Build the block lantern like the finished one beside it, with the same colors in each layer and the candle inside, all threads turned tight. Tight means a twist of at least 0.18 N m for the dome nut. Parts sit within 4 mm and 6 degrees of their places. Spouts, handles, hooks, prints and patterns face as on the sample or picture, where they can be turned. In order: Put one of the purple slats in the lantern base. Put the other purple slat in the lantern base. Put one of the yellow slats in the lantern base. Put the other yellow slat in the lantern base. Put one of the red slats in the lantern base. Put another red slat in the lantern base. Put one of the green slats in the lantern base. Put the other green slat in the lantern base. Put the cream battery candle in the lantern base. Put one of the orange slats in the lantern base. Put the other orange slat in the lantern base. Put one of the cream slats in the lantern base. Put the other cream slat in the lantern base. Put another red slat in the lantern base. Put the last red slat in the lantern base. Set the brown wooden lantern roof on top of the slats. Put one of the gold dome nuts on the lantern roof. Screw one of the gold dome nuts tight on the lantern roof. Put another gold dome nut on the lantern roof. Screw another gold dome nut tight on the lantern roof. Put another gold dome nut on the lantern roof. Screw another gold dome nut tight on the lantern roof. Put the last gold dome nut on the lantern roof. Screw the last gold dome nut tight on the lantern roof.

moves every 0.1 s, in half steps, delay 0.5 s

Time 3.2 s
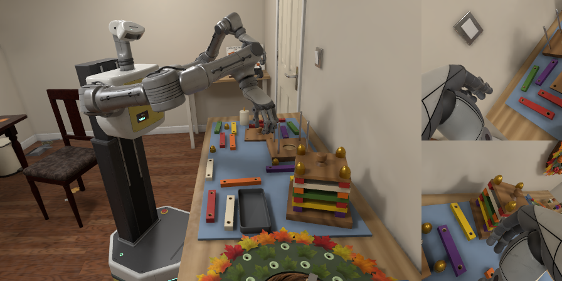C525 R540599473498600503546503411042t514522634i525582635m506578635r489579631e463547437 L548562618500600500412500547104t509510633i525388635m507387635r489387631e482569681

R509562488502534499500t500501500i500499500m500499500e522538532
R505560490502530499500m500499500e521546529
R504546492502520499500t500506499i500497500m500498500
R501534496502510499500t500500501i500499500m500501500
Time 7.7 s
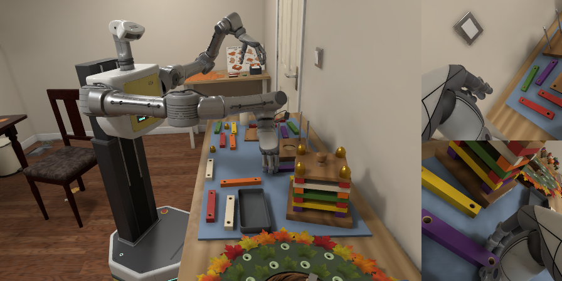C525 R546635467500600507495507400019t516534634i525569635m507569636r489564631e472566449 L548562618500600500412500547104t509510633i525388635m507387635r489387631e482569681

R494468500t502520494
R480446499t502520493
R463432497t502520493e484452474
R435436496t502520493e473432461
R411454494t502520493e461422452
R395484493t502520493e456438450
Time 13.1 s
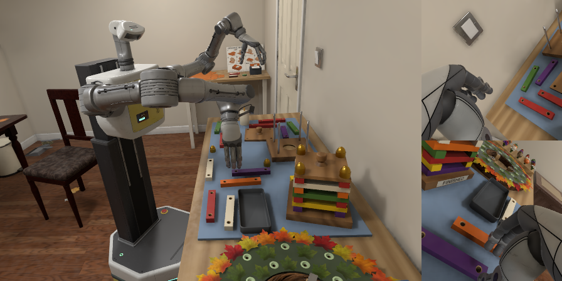C525 R513625465500600500495500400034t514526634i525575635m506576635r489576631e460545433 L548562618500600500412500547104t509510633i525388635m507387635r489387631e482569681

R537508495
R523506498501498497500
R510502498
hold
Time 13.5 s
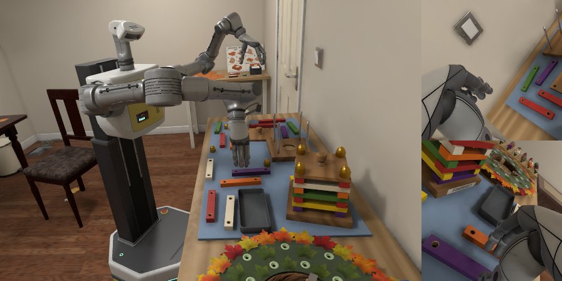C525 R521624465499600500497500400032t515527634i525575635m506575635r489575631e462545435 L548562618500600500412500547104t509510633i525388635m507387635r489387631e482569681

hold
hold
R498512501500498500500
R500524500500496500500
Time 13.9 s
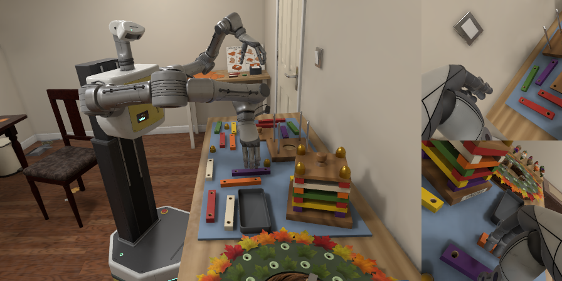C525 R529626464499600500499500400032t515527634i525575635m506575635r489575631e465548439 L548562618500600500412500547104t509510633i525388635m507387635r489387631e482569681

R500530500
R498528501t500501500m500498500r500498500
R496526501t501504500i500496500m500495500r500495500
R497522499m500495500r500495500
R497514499t501504500i500496500m500495500r500495500
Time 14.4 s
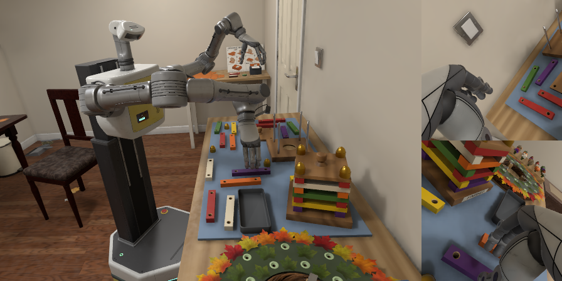C525 R529627464500600500499500400032t515527634i525575635m506575635r489575631e465548439 L548562618500600500412500547104t509510633i525388635m507387635r489387631e482569681

Rt501504500i500496500m500495500r500495500
Ri500496500m500495500r500495500
Rt500499500i500496500m500501500r500494500
Rt501508498i499498499m500498499r500498499
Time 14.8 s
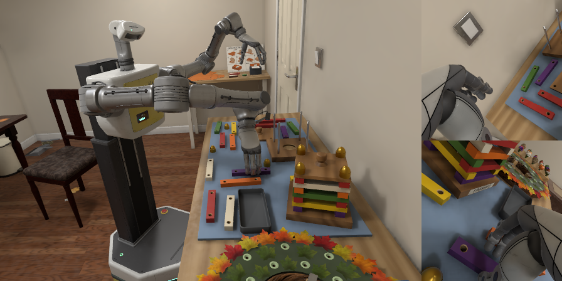C525 R529634465500600500501500400027t515529634i525572635m506572635r489572631e466553440 L548562618500600500412500547104t509510633i525388635m507387635r489387631e482569681

Rt502516495i499494498m500496498r500497499
R496498499t502523493i499491497m500493498r500496499
R497484499t502522493i499490497r500497499
R497464499500498500500t502521494r500496498
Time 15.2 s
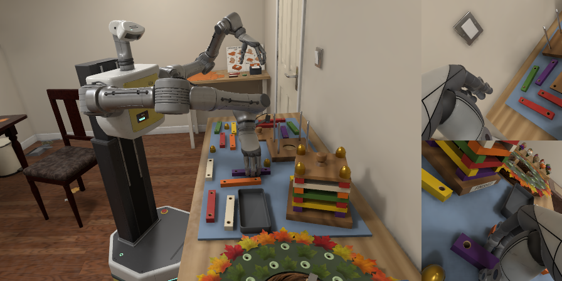C525 R529635465500600500501500400022t515530634i525568636m506568636r489566632e466553440 L548562618500600500412500547104t509510633i525388635m507387635r489387631e482569681

R500438500500490500500t502521493m500493497r500495498
R503418503500480500500t502520493r500496499
R510410509500470500500t502520493r500497499
R516410514500464500500t502520493r500496499
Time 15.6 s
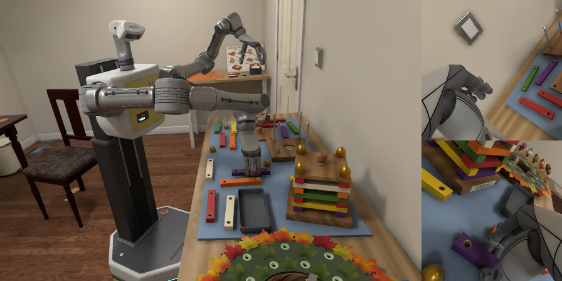C525 R529635465500600500501500400019t516532634i525568635m507567635r489566632e466553440 L548563618500600500412500547104t509510633i525388635m507387635r489387631e482569681

R521416518500462500500t502520494
R525422521500462500500t501520494
R530432523500462500500t501520494
R533438526501462497500t502521494
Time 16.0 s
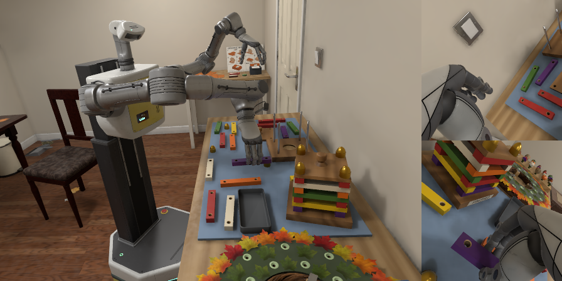C525 R530621465500600500511500401019t516532634i525568635m507567635r489566632e464545439 L548562618500600500412500547104t509510633i525388635m507387635r489387631e482569681

R538444529501462497500t502521494
R541450530500462500500t501521493
R542458534500462500500t501521493
R545462535501462497500t501521493
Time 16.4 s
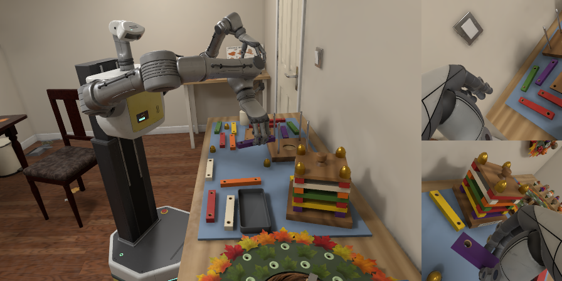C525 R537602470499600500542500409019t516532634i525568635m507567635r489566632e460533439 L548562618500600500412500547104t509510633i525388635m507387635r489387631e482569681

R548468538501462497500t501521493
R550472537501462497500t501521493
R553478540502460499500t501520493
R555482542502460499500t501520493m499494497
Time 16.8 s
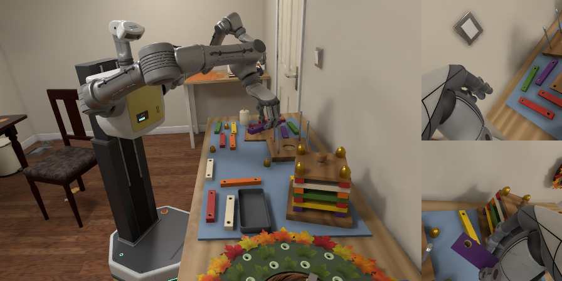C525 R545593476499600499563500423019t516532634i525568635m507567635r489566632e460530441 L548562618500600500412500547104t509510633i525388635m507387635r489387631e482569681

R556488543501462497500t501520493
R559492545501462497500t501520494
R563496550501462497500t501520494
R565502551501462497500t501520494
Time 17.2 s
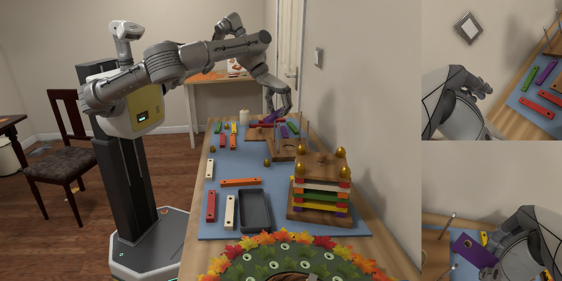C525 R556586484499600499583500444019t516532634i525568635m507567635r489566632e463530446 L548562618500600500412500547104t509510633i525388635m507387635r489387631e482569681

R565510551501466497500t501520494m500494498
R562516548501470497500t501520494
R545522535501480497500t501520494
R525524521501490497500t501520494
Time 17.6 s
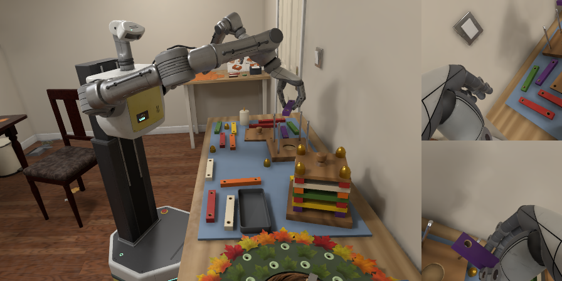C525 R569583494499600500596501471019t516532634i525568635m506567635r489566632e469535454 L548562618500600500412500547104t509510633i525388635m507387635r489387631e482569681

R507516508t501520494r500495498
Rt501520494
Rt501520494r500496498
Rt501521494
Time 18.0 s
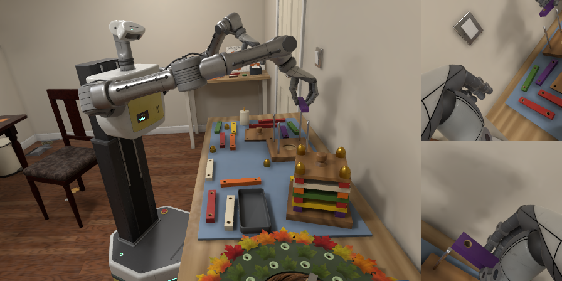C525 R584586505499600500600501496019t516532634i525568635m506567635r489566632e478545475 L548563619500600500412500547104t509510633i525388635m507387635r489387631e482569681

Rt501521494
Rt501521493r500497499
Rt501521493
Rt500520493
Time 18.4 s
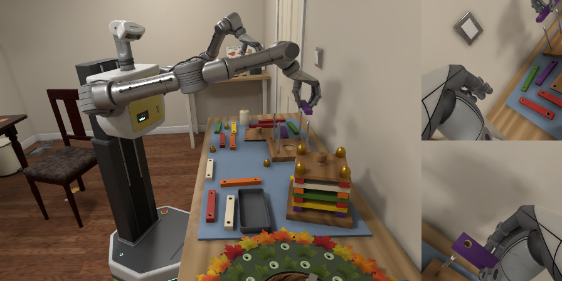C525 R586588506500600500600500497019t516532634i525568635m506567635r488565631e479547477 L548562618500600500412500547104t509510633i525388635m507387635r489387631e482569681

Rt500520493
Rt500520493
Rt500520494
Rt500520494
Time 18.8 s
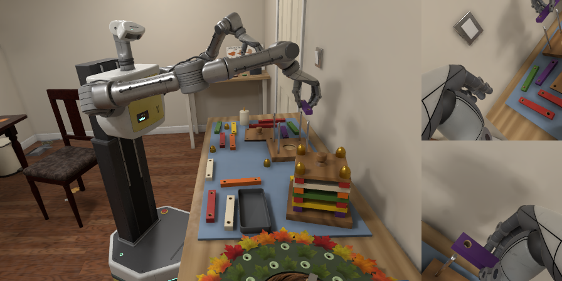C525 R586589506500600500600500497019t516532634i525568635m506567635r488566631e479547477 L548562618500600500412500547104t509510633i525388635m507387635r489387631e482569681

R494504500500496500500t500520494
R494516502500492500500t500520494
R494524502500492500500t500520494
R496528499t500520494
R495528498500498500500t500520494
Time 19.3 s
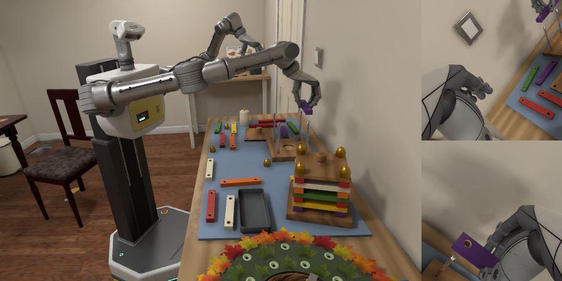C525 R586589506500600500600500497019t516532634i525568635m506567635r488566631e479547477 L548562618500600500412500547104t509510633i525388635m507387635r489387631e482569681

R496522499t500520494
R496520499t500520494
R494526500t500520494
R494542500t500520494
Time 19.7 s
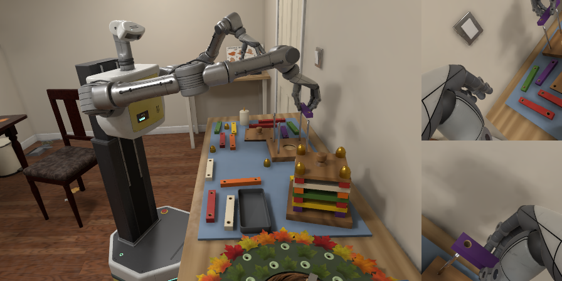C525 R586594507500600500600500502019t516532634i525568635m506567635r488566631e479550475 L548562618500600500412500547104t509510633i525388635m507387635r489387631e482569681

R495562498t500520494
R496580499t500520493
R496592499t500520493
R496588499t499520494
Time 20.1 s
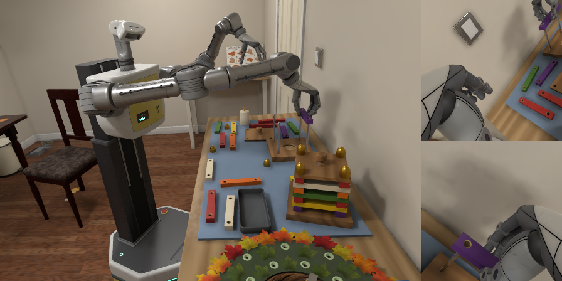C525 R586599507500600500600500502019t516532634i525568635m506567635r488566631e479553474 L548562618500600500412500547104t509510633i525388635m507387635r489387631e482569681

R496574499t499520494
R496552499t499520494
R495532498t499520494
R496516499t499510497i499495499m500497499r500498499
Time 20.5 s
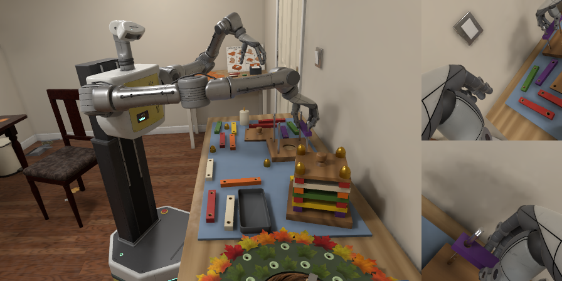C525 R586616507499600500600501502019t516532634i525568635m506567635r488566631e480562473 L548562618500600500412500547104t509510633i525388635m507387635r489387631e482569681

Rt500500499i500499500m500499500r500499500
Rt500499500i500501500m500501500r500501500
hold
Rt500501500i500502500m500502500r500502500
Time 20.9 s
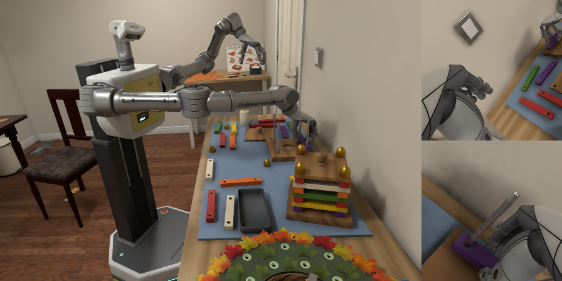C525 R586628507500600500600500502019t516532634i525568635m506567635r488566631e480568474 L548562618500600500412500547104t509510633i525388635m507387635r489387631e482569681

Rt500499500m500502500r500502500
Rt499497500i500504500m500504500r500504500
Rt499496500
hold
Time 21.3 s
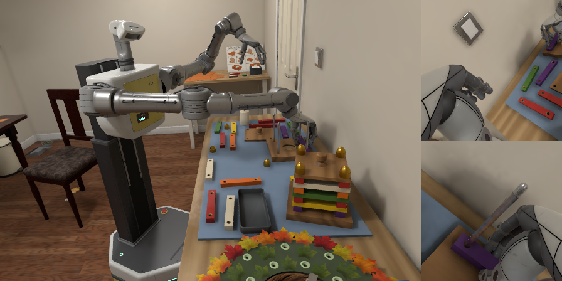C525 R586630507500600500600500502023t515530634i525569635m506568635r488567631e480569474 L548562618500600500412500547104t509510633i525388635m507387635r489387631e482569681

hold
hold
Rt500501500
hold
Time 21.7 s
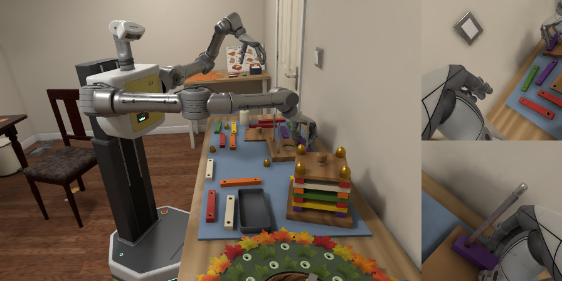C525 R586630507500600500600500502027t515528634i525572635m506571635r488570631e480569474 L548562618500600500412500547104t509510633i525388635m507387635r489387631e482569681

hold
R495486498
R495470498
R496448499m500501500r500503500
R494430500
R496412499m500501500
R496404499
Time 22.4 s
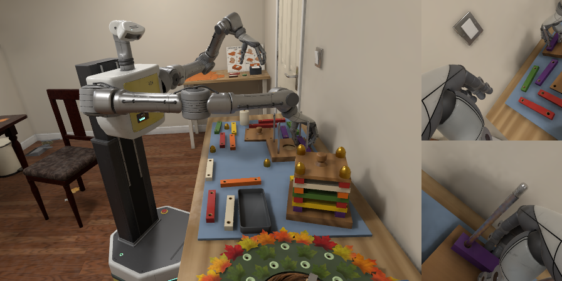C525 R586630507500600500600500502030t515527634i525573635m507572635r488571631e480569474 L548562618500600500412500547104t509510633i525388635m507387635r489387631e482569681

R496398499
R495400498
R495408498
R496422499
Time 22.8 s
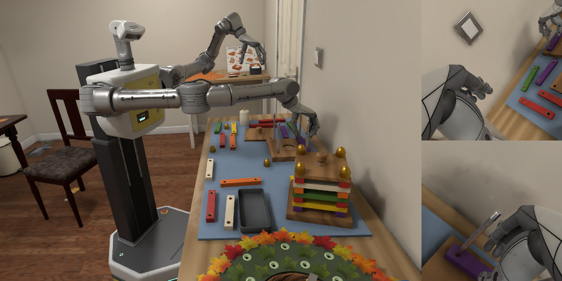C525 R585618507500600500600500502030t515527634i525573635m507573635r488574631e480564473 L548562618500600500412500547104t509510633i525388635m507387635r489387631e482569681

R496442501
R494462500
R495480498
hold
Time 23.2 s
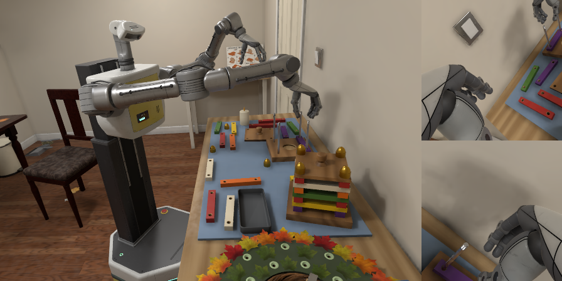C525 R586597507500600500600500502030t515527634i525573635m507574635r488574631e479553474 L548562618500600500412500547104t509510633i525388635m507387635r489387631e482569681

hold
hold
B500501500
B497508500
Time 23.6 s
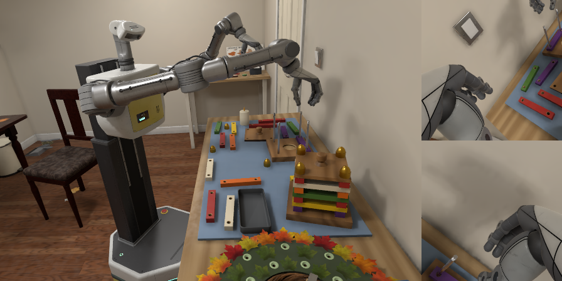C525 R586586507500600500600500502030t515527634i525573635m507574635r488574631e479546478 L548562618500600500412500547104t509510633i525388635m507387635r489387631e482569681

B491521500
B485534500
B481542500
R495496510 B480544500
B483540500
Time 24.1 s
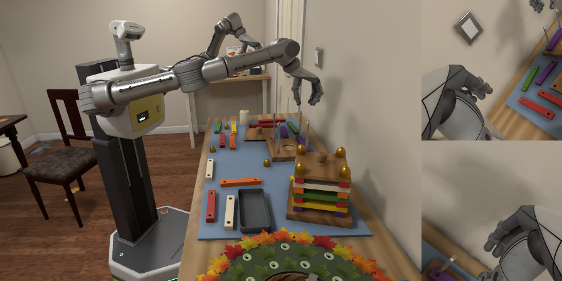C525 R586586507500600500600500502030t515527634i525573635m507574635r488574631e479546479 L548562619500600500412500547104t509510633i525388635m507387635r489387631e482569683

B487530500
B493515500
hold
hold
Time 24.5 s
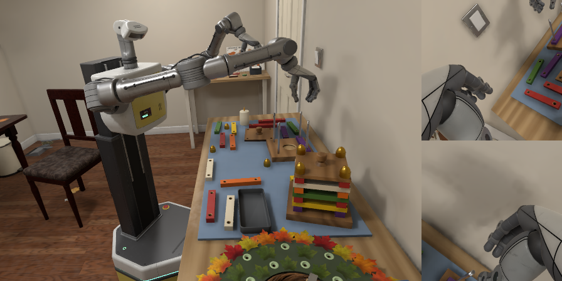C525 R587586521500600500600500502030t515527634i525573635m507574635r488574631e480546492 L549562632500600500412500547104t509510633i525388635m507387635r489387631e483569695

hold
hold
hold
hold
